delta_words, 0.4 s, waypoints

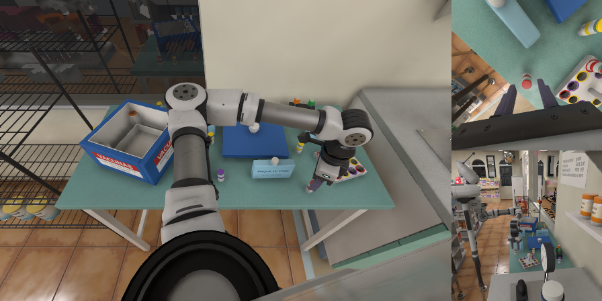R 274 529 301, 0 100 -1, 47 0 88, 44. Base. Head -16 52. Camera 597, 0 79 62, 100 0 0

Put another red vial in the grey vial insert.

R down 22 tipaway 0 close 31
